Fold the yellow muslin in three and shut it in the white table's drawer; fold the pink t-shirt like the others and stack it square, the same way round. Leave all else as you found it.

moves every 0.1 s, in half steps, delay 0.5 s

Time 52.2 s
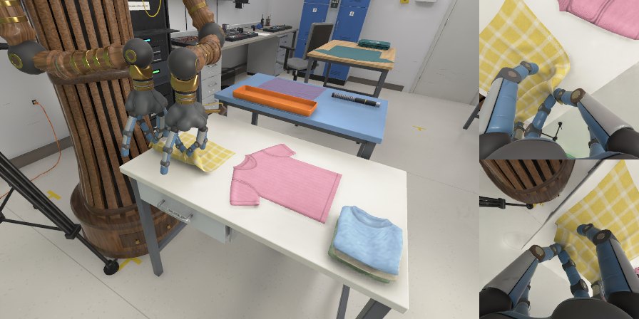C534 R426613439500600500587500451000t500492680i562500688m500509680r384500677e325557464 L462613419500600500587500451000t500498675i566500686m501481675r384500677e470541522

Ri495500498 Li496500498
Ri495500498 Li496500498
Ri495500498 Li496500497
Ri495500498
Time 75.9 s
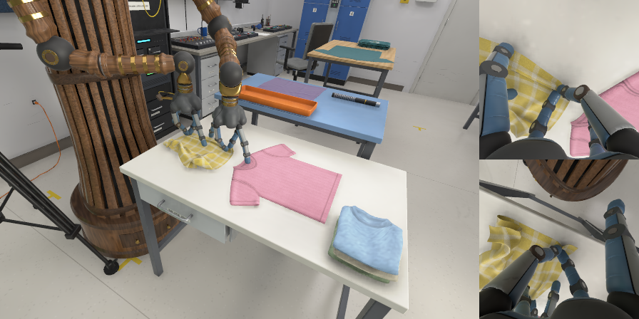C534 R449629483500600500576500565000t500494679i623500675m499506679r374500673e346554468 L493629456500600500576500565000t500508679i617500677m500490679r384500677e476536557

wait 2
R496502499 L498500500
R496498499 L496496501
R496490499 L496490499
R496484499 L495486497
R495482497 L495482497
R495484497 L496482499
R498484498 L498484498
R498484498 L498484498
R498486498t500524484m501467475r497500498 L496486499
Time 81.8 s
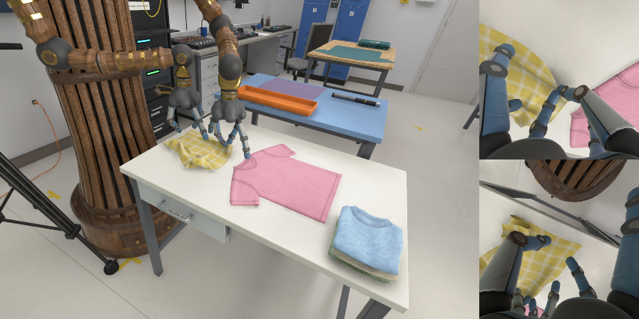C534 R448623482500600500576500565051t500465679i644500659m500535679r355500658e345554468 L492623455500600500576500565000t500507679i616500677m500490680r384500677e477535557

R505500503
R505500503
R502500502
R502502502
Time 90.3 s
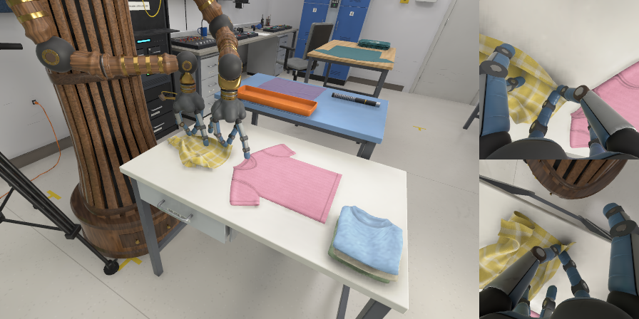C534 R452629483500600500576500565000t500493680i616500677m500511680r384500677e350553461 L492623455500600500576500565000t500506679i616500677m500490680r384500677e477535557

Re511496476
hold
Re509496481
Re513494474
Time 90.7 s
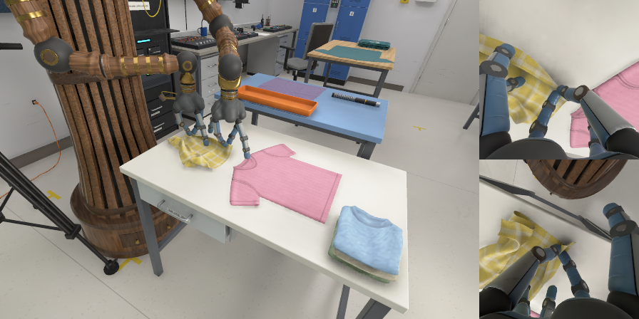C534 R452629483500600500576500565000t500493680i616500677m500511680r384500677e351553458 L492623455500600500576500565000t500506679i616500677m500490680r384500677e477535557

Re513494474
Re513492474
Re513492474
Re515492474
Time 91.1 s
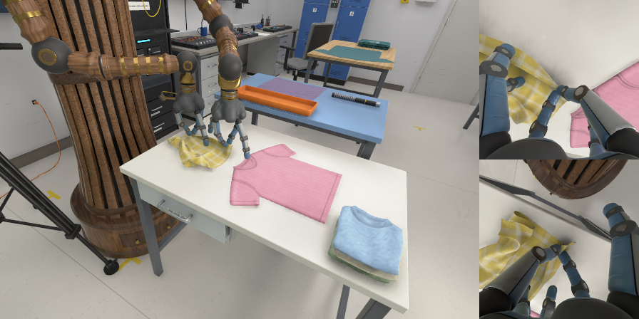C534 R452629483500600500576500565000t500493680i616500677m500511680r384500677e351552455 L492623455500600500576500565000t500506679i616500677m500490680r384500677e477536557

Re516492472
Re516490470
Re518488467
R498504500e520486467
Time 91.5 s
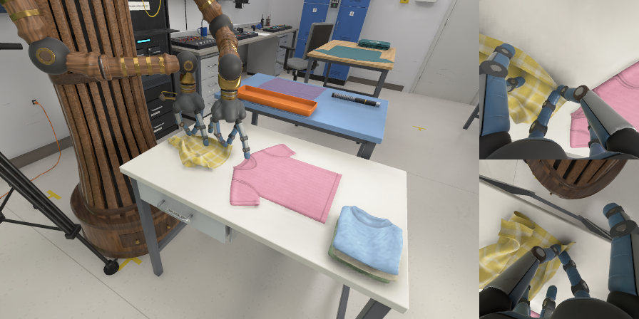C534 R452629483501600500576500565000t500493680i616500677m500511680r384500677e353551449 L492623455500600500576500565000t500506679i616500677m500490680r384500677e477535557

Re522484467
Re523482465
Re523480463
Re525480462
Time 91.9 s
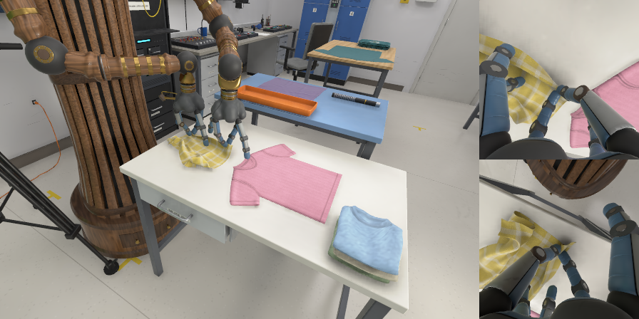C534 R452629483501600500576500565000t500493680i616500677m500511680r384500677e356550444 L492623455500600500576500565000t500506679i616500677m500490680r384500677e477535557

Re527478464
Re528476466
Re530472466
Re532472465
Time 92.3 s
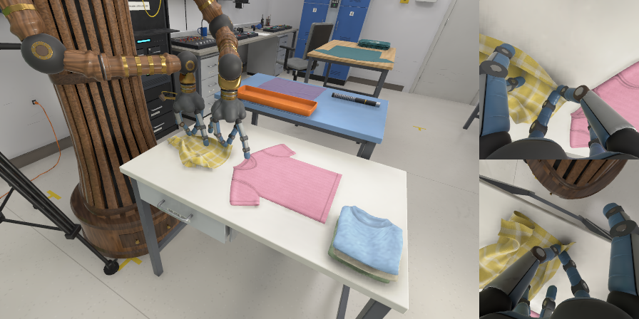C534 R452629483500600500576500565000t500493680i616500677m500511680r384500677e359547436 L492623455500600500576500565000t500506679i616500677m500490680r384500677e477535557

Re532470467
Re532470469
Re534468471
Re535466473
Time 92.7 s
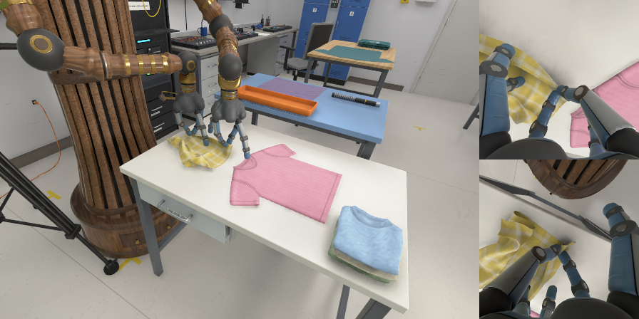C534 R452629483501600500576500565000t500493680i616500677m500511680r384500677e365542428 L492623455500600500576500565000t500506679i616500677m500490680r384500677e477535557

Re535464477
Re535462479
Re538462481
Re538462483
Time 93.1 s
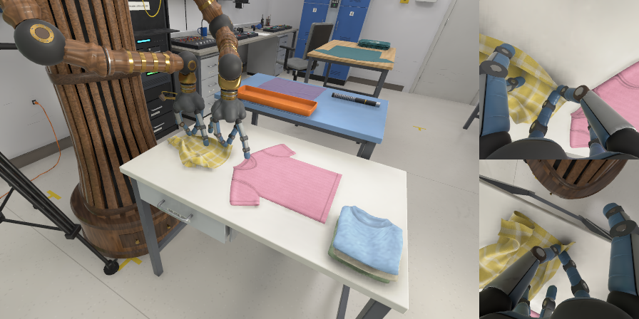C534 R452629483501600500576500565000t500493680i616500677m499511680r384500677e371536421 L492623455500600500576500565000t500506679i616500677m500490680r384500677e477535557

Re539462487
R496504499e533464489
R496502499e520480495
R496500499e506494497 L498496498
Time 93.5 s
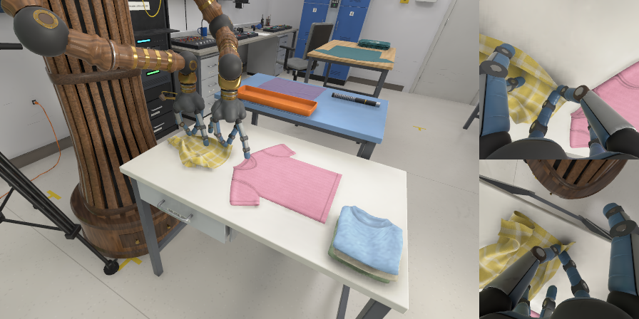C534 R452629483500600500576500565000t500493680i616500677m499511680r384500677e379528415 L492623455500600500576500565000t500506679i616500677m500490680r384500677e477535557

R494494497e499496496
R491486495 L496494499
R491480493 L496492499
R491478491 L495490497
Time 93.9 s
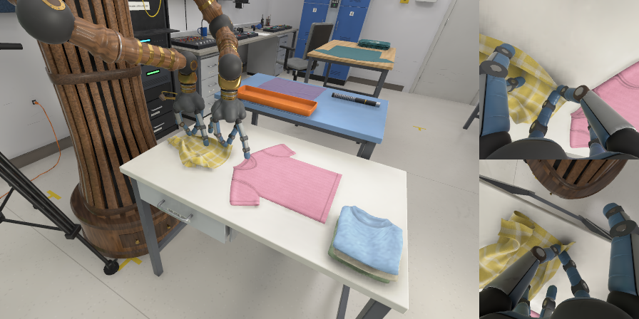C534 R452629483501600500576500565000t500493680i616500677m499511680r384500677e386520412 L492623455500600500576500565000t500506679i616500677m500490680r384500677e477535557

R491474491 L495488495
R490470489 L495486493
R490468487 L495484491
R488466485 L493480491
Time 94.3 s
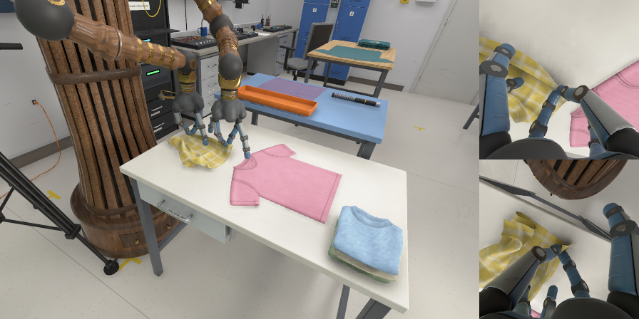C534 R451627482500600500576500565000t500493680i616500677m499511680r384500677e387518410 L492622455500600500576500565000t500506679i616500677m500490680r384500677e477535557

R486464484e496482474 L492476489
R486464484 L490474487
R485464480 L488470484
R481462480 L487466482
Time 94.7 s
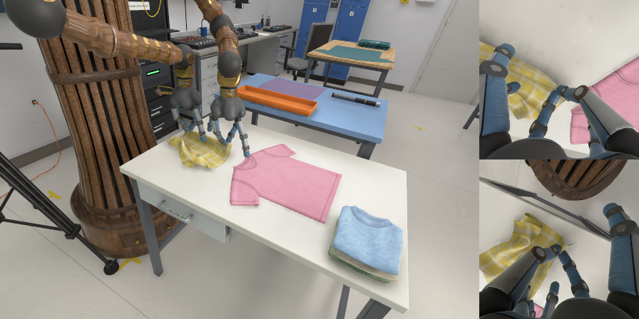C534 R450622480500600500576500565000t500493680i616500677m499511680r384500677e385517406 L492620454500600500576500565000t500506679i616500677m500490680r384500677e478535556

R481460478 L487462480
R483460476 L485460478
R482460474 L482456474
R481460476e490476469 L482454474
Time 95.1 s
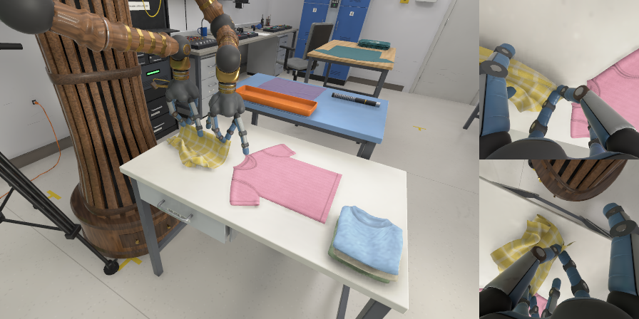C534 R447614477501600500576499565000t500493680i616500677m499511680r384500677e383513400 L490615451500600500576500565000t500506679i616500677m500490680r384500677e479535554

R480460474 L484454474
R482460474 L484454474
R482458474 L482454474
R482460474 L482456474
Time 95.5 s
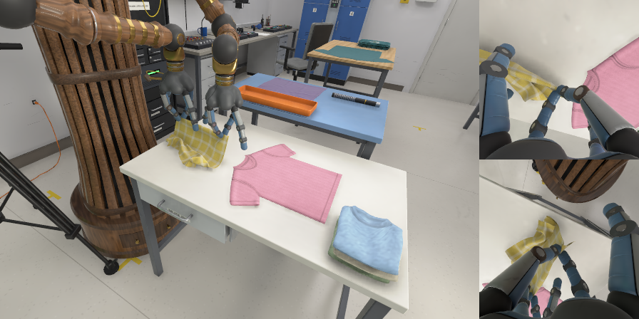C534 R444605471501600500576499565000t500493680i616500677m499511680r384500677e379510393 L488607446500600500576500565000t500506679i616500677m500490680r384500677e480534551

R483460476 L482458474
R483460476 L485460476
R483462476 L485460478
R483462476e487474476 L483460476e526476466
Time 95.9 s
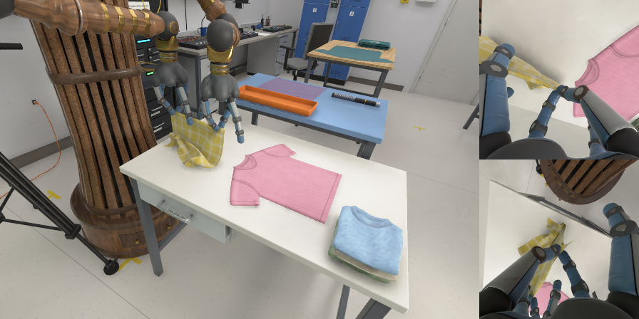C534 R440596466501600500576499565000t500493680i616500677m499511680r384500677e376505386 L485597440500600500576500565000t500506679i616500677m500490680r384500677e483533545

R483462476 L483460476e542462466
R485462476 L485462476e546456466
R485462476 L485462476e544454464
R483462476 L483462476e543450462
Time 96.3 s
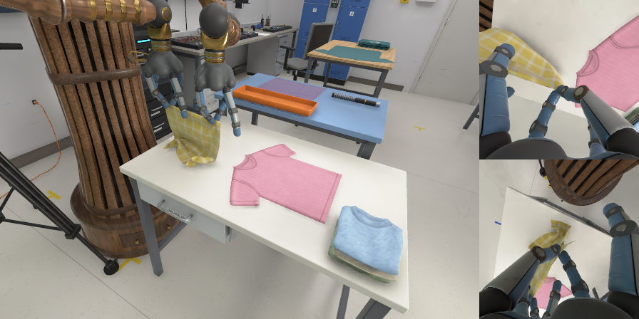C534 R437587460501600500576499565000t500493680i616500677m499511680r384500677e372501380 L482588435500600500576500565000t500506679i616500677m500490680r384500677e485532538

R483462476 L483462476e541450462
R483462476 L483462476e537448461
R483466476 L485462476e531452463
R485468478 L485466478e517468465
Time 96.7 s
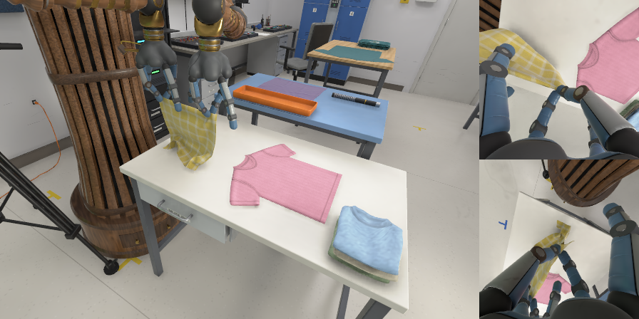C534 R434579454501600500576500565000t500493680i616500677m499511680r384500677e368496375 L478579429501600500576499565000t500506679i616500677m500490680r384500677e493525531

R487470482 L485470480e510478468
R488474484 L488474484e514470472
R488478487 L490478487e517466476
R490482489 L492482489e513472480
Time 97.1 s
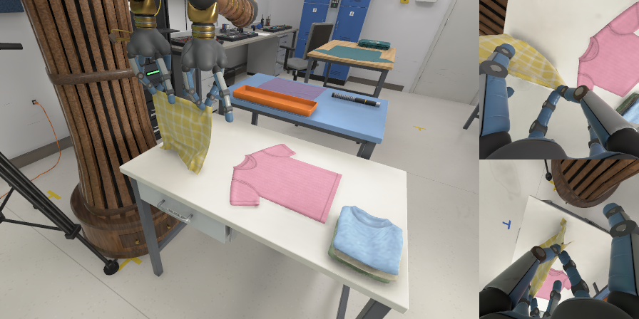C534 R431571449501600500576499565000t500493680i616500677m499511680r384500677e363491370 L475571424501600500576499565000t500506679i616500677m500490680r384500677e502514523

R493488493 L493486493e506484485
R495494497 L495492497
hold
hold
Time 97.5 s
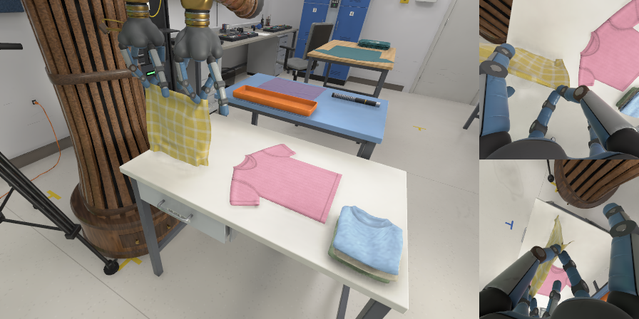C534 R428564444500600500576500565000t500493680i616500677m499511680r384500677e360487366 L472564419501600500576499565000t500506679i616500677m500490680r384500677e506507517

hold
hold
hold
R496498501
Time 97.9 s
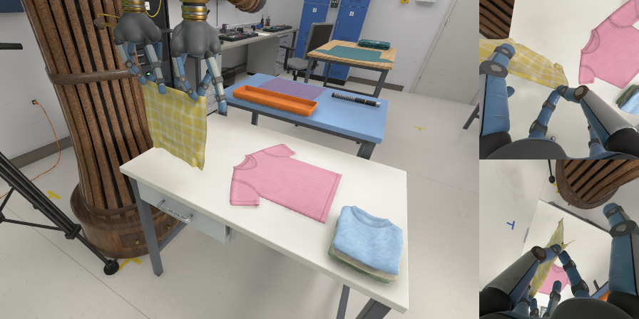C534 R427562442500600500576500565000t500493680i616500677m499511680r384500677e358485365 L471561417500600500576500565000t500506679i616500677m500490680r384500677e507503514

hold
hold
hold
hold
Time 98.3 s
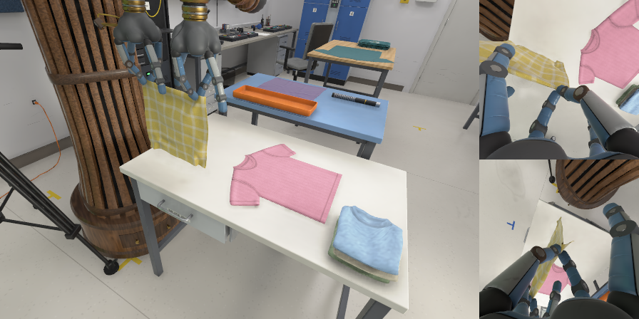C534 R427562442500600500576500565000t500493680i616500677m499511680r384500677e358485365 L471562417500600500576500565000t500506679i616500677m500490680r384500677e507503514

hold
hold
hold
hold
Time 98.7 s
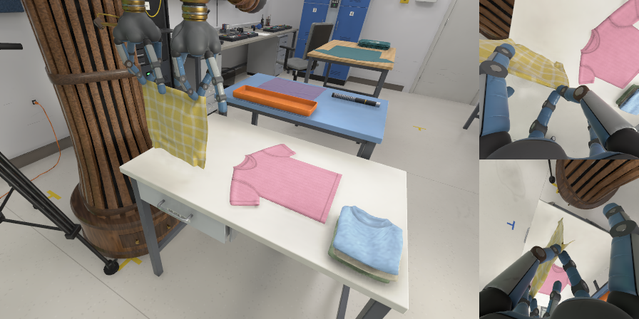C534 R427561442500600500576500565000t500493680i616500677m499511680r384500677e358485365 L471562417500600500576500565000t500506679i616500677m500490680r384500677e507503514

hold
hold
hold
hold
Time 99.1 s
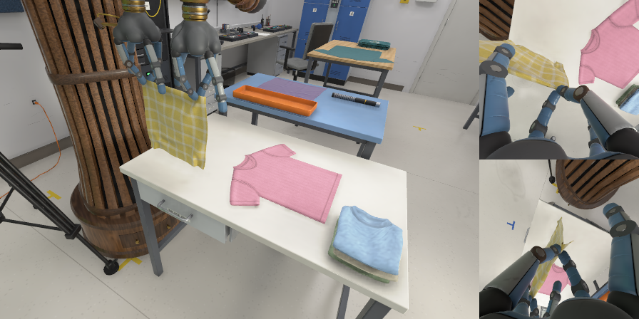C534 R427561442500600500576500565000t500493680i616500677m499511680r384500677e358485365 L471562417500600500576500565000t500506679i616500677m500490680r384500677e507503514

hold
hold
hold
hold
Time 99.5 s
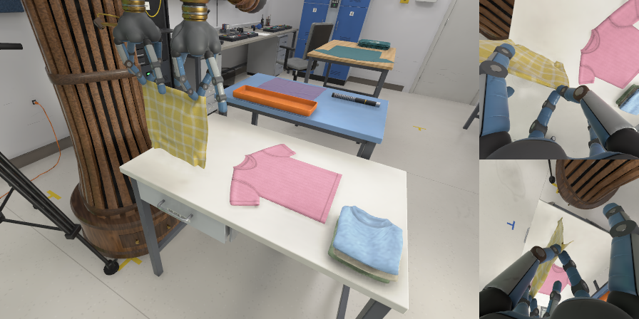C534 R427561442500600500576500565000t500493680i616500677m499511680r384500677e358485365 L471562417500600500576500565000t500506679i616500677m500490680r384500677e507503514

hold
R496498499 L495498497
R493498493 L493498493
R490500485 L488498485
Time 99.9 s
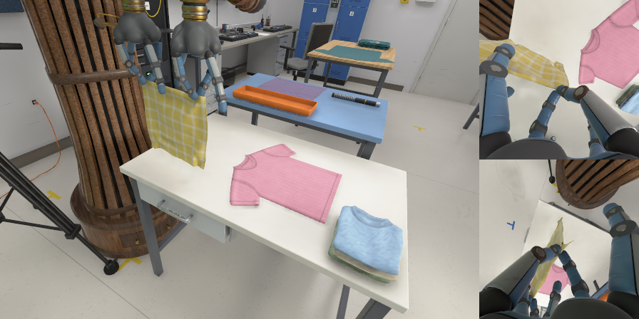C534 R427561442500600500576500565000t500493680i616500677m499511680r384500677e358485365 L471562417500600500576500565000t500506679i616500677m500490680r384500677e507503514

R485500480 L485498480
R482502474 L482500474
R482504472 L482504472
R482504474 L482506474
R485506478 L483506478
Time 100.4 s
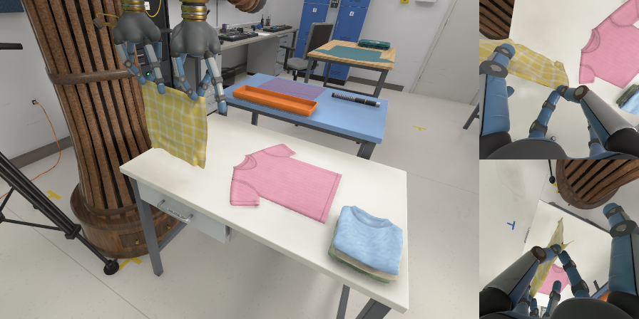C534 R426561441500600500576500565000t500493680i616500677m499511680r384500677e357485364 L471562416500600500576500565000t500506679i616500677m500490680r384500677e507503513

R488508484 L488508485
R493510491 L493510493
R498514502 L498514502
R504518512 L503516510
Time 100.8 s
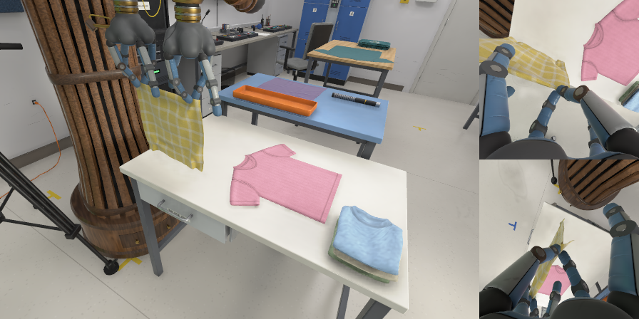C534 R423562436500600500576500565000t500493680i616500677m499511680r384500677e351484362 L468562411500600500576500565000t500506679i616500677m500490680r384500677e505503507

R509522519 L508520517
R511524523 L511524523
R511524523 L511526525
R511524523 L511524523
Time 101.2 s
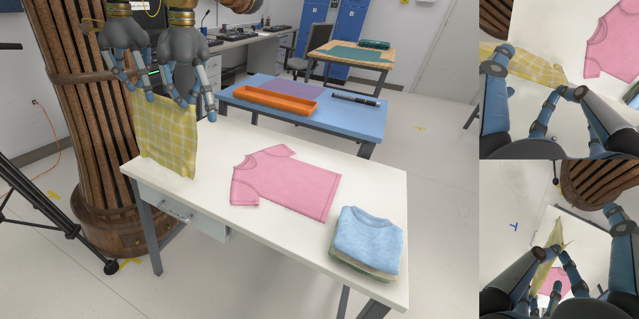C534 R421564432500600500576500565000t500493680i616500677m499511680r384500677e346484360 L466564407500600500576500565000t500506679i616500677m500490680r384500677e504503503

R509526523e522512511 L511524523e503504520
R509526523 L509524523
R511524521 L509526523
R511526523 L509526523
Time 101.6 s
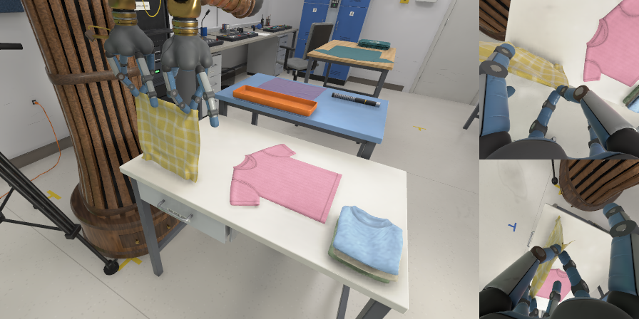C534 R423569435500600500576500565000t500493680i616500677m499511680r384500677e349488363 L467569410500600500576500565000t500506679i616500677m500490680r384500677e504506507

R509526525 L511526525
R509526525 L511526525
R511528525 L511526525
R511528525 L511528523
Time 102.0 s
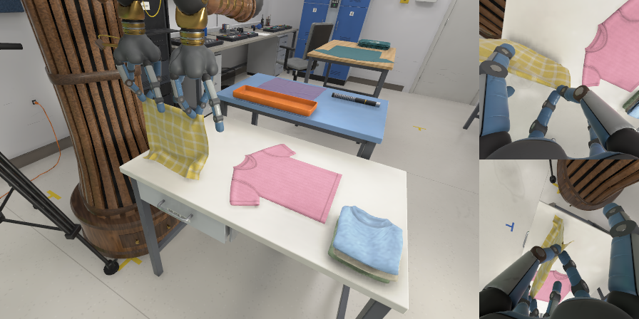C534 R426575440500600500576500565000t500493680i616500677m499511680r384500677e354491366 L470575415500600500576500565000t500506679i616500677m500490680r384500677e504508513

R511528525 L513528524
R511528525 L511528525
R511528525 L511526525
R511528525 L512526527
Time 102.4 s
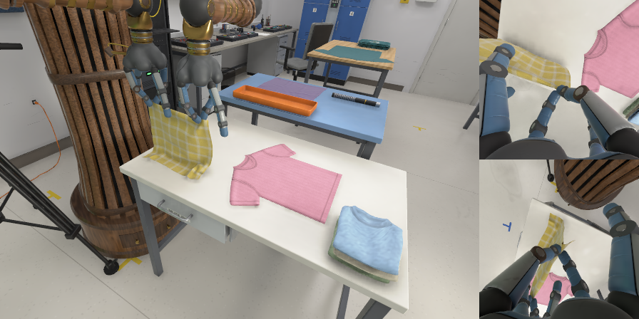C534 R429581445500600500576500565000t500493680i616500677m499511680r384500677e359496370 L473581420500600500576500565000t500506679i616500677m500490680r384500677e504511520

R511528525 L514526526
R512526527e521512519 L512526527
R512526527 L511526525
R511526525 L514526526
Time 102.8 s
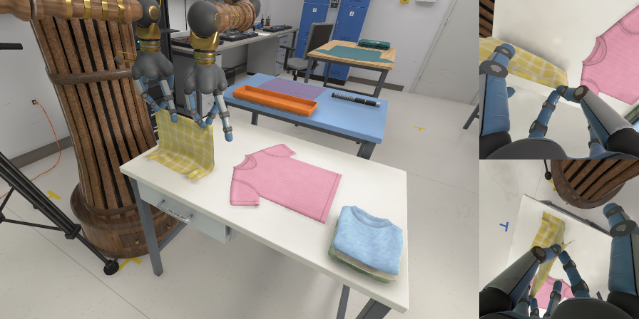C534 R432588451500600500576500565000t500493680i616500677m499511680r384500677e363500375 L476588425500600500576500565000t500506679i616500677m500490680r384500677e503513526

R512526527 L512526527
R512526527 L512526527
R512526527 L512526527e500498518
R514526526 L514526528
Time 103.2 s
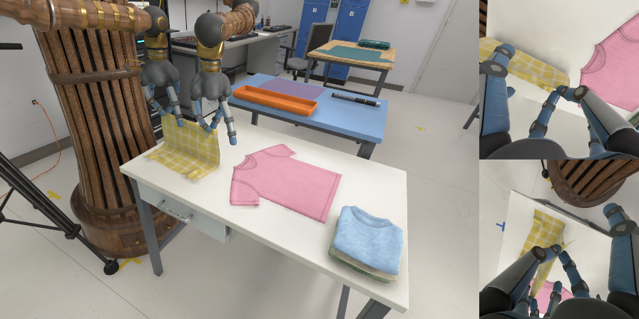C534 R435595456500600500576500565000t500493680i616500677m499511680r384500677e368504380 L479594431500600500576500565000t500506679i616500677m500490680r384500677e502514533

R514526528 L514526528
R512526529 L514526528
R512526529 L514524526
R514524528 L514524526
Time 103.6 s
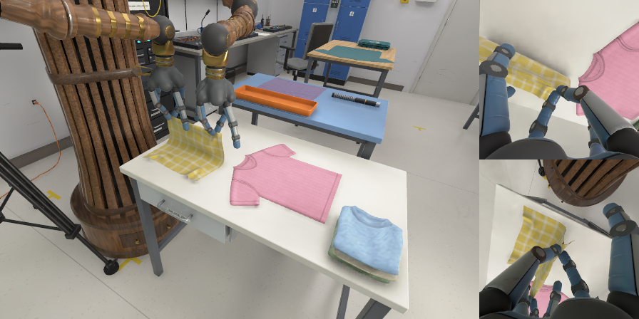C534 R438601462500600500576500565000t500493680i616500677m499511680r384500677e372508385 L483601437500600500576500565000t500506679i616500677m500490680r384500677e501516539

R514524526 L512524529
R512524527e520508526 L512524527
R509522525 L511522525
R509518521 L511518521
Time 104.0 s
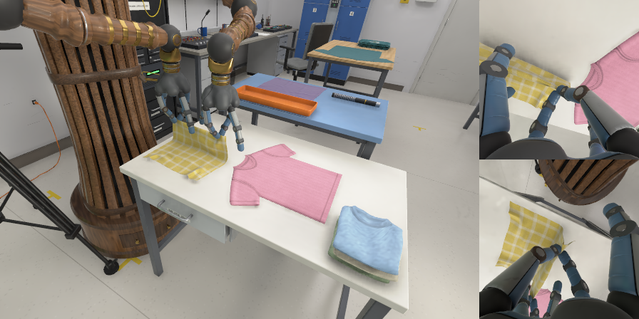C534 R442607468499600500576500565000t500493680i616500677m499511680r384500677e376512392 L486607443500600500576500565000t500506679i616500677m500490680r384500677e501516544

R508514517 L509514519
R506510513 L506510515
R502506512 L503506510
R501504506 L501504506
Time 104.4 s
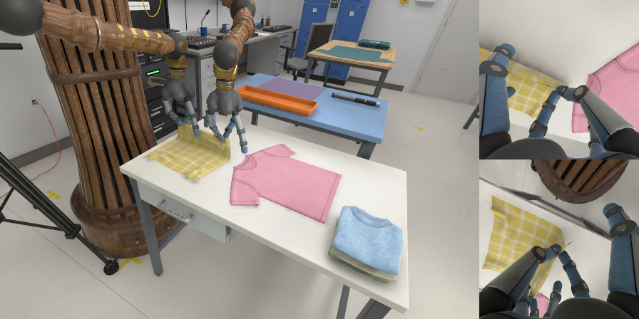C534 R445613474500600500576500565000t500493680i616500677m499511680r384500677e380514398 L489613449500600500576500565000t500506679i616500677m500490680r384500677e500516550

R500502502
hold
hold
hold
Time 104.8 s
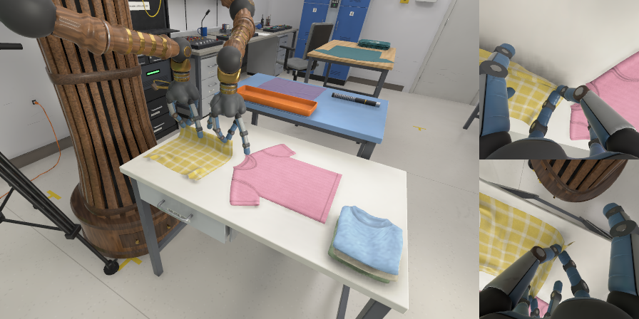C534 R447617478500600500576500565000t500493680i616500677m499511680r384500677e383516403 L492617453500600500576500565000t500506679i616500677m500490680r384500677e499517553

hold
R496498499502500498500 L498498500502500498500
R496498499503500495500 L496498499503500495500
R495498495505500493500 L493496495505500493500
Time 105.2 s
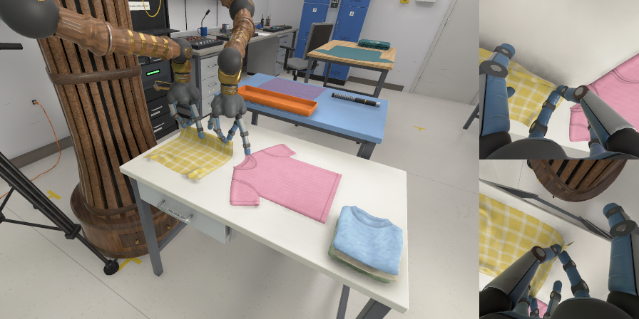C534 R448618479500600500576500565000t500493680i616500677m499511680r384500677e383516404 L492618454500600500576500565000t500506679i616500677m500490680r384500677e499517554

R493500493507500491500 L491496491509500491500
R491500491511500488500 L490498489511500488500
R491498491512500486500 L490498487512500486500
R490498489512500484500 L488498487512500484500
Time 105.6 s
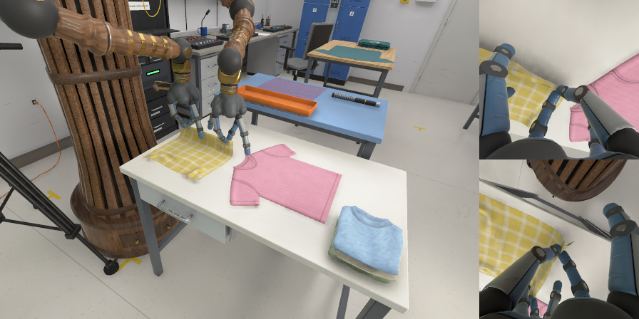C534 R448618479501600501576499565000t500493680i616500677m499511680r384500677e383517403 L492618454501600500576499565000t500506679i616500677m500490680r384500677e499517553

R488500489514500484500e449504469 L488498487512500484500
R488500489514500484500 L488498487514500484500
R488500487514500484500 L490498485514500484500
R488500487514500484500 L488498485512500484500
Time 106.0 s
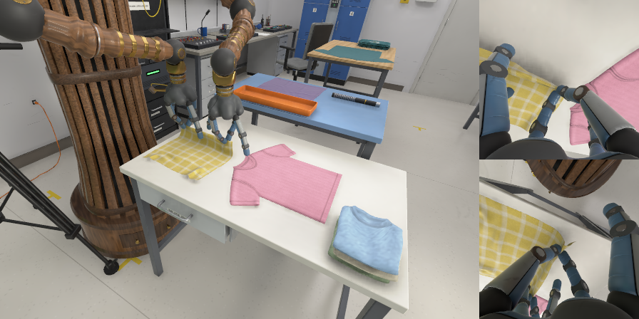C534 R447618478507600506576491565000t500493680i616500677m499511680r384500677e376518399 L491618453507600506576490565000t500506679i616500677m500490680r384500677e499517547

R488500487512500484500 L488498485512500482500
R488502487512500486500 L488500485512500484500
R490502487512500486500 L488502485512500486500
R488504485510500486500 L488502485512500486500
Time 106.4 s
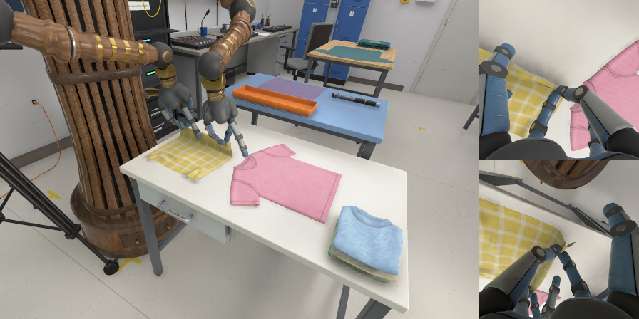C534 R446618476519597516573475563000t500493680i616500677m499511680r384500677e365519392 L490617450518597516574475563000t500506678i616500677m500490680r384500677e499518535

R488504485511500488500 L486504484510502486500
R488506485511500488500 L486506484508502487500
R488508485511500488500 L488508484509500489500
R488510485511500488500 L488510484511500488500
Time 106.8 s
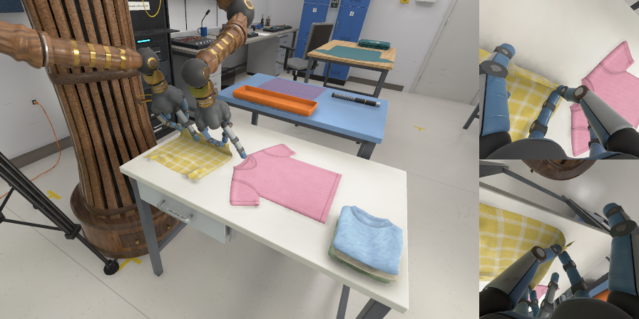C534 R444618473530592525570461560000t500493680i616500677m499511680r384500677e352521387 L488617447530592526570461560000t500506678i616500677m500490680r384500677e497519523

R488512485511500488500 L486512484511500488500
R488514485511500488500 L486514484509500489500t500478484
R488514485509500489500 L486514484509500489500
R488512487507500489500 L488512485507500489500t500481486i496500502m501535473r504500501
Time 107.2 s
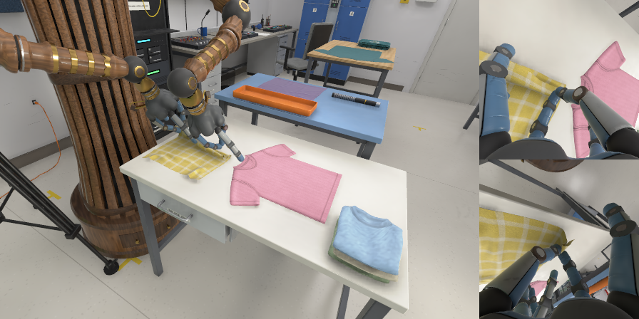C534 R442619470538587533566450556000t500493680i616500677m499512680r384500677e342522384 L486618444538586533566449556000t500503677i616500677m499492679r384500677e493520512

R490510489507500491500 L490510489505502491500t500487490i491500504m501527481r508500503
R493506493505500495500 L493506493503502495500t500493494i491500503m501518488r509500503
R495502497503500495500 L495504497502500498500t500500498i491500503m501508494r509500503
Lt500502500i502500499m501503497r498500499
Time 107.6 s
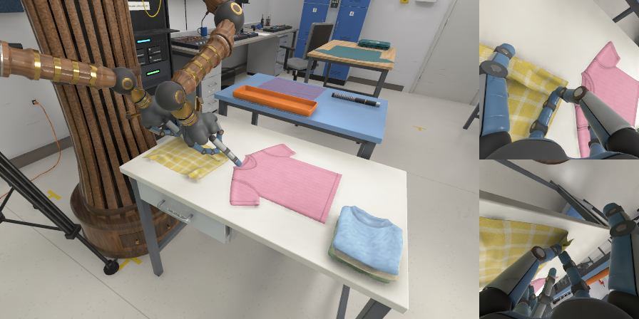C534 R441622467545580539561440552000t500493680i616500677m499512680r384500677e334522382 L484621440545580540561440552000t500503677i616500677m499491680r384500677e487522500

L498500502500500498500i513500495r487500495
L498498502t500501500i519500492m500503498r482500492
Li517500492r484500492
R498500500 Li511500494r488500494
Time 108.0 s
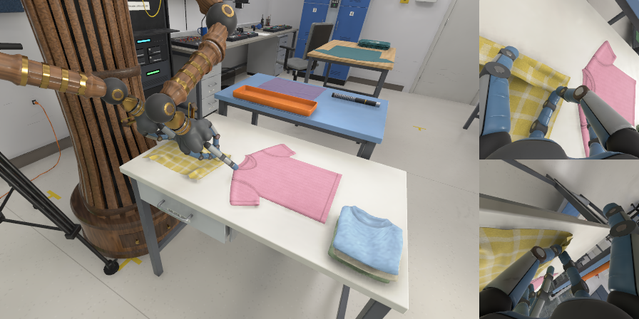C534 R439624464550575543557434549000t500493680i616500677m499512680r384500677e330521380 L482624437550575543557434548000t500504677i608500680m499491679r391500680e481523493

Li507500496r492500496
Li505500497
Lt500499500r498500499
hold
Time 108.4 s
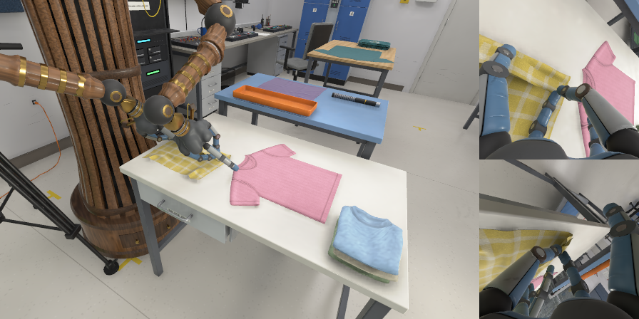C534 R439624464551574544556433548000t500493680i616500677m499512680r384500677e329521380 L482624437551574544556433548000t500507677i617500676m500490679r383500676e481523492

Lr499500499
hold
hold
hold
